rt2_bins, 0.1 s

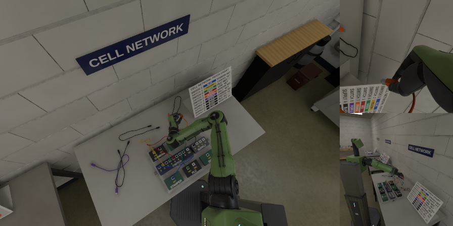R 248 -606 1101, -62 -72 -30, 75 -66 2, 1, tips 17 35 125, 16 56 126, 7 45 62, -11 43 56. Base. Camera 308 -147 2116, 1 -42 -91, -100 -7 2

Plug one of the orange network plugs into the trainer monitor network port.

0 123 132 124 133 141 130 255 128 128 128 128 128 128 128 128 128 128 128 128 128 128 128
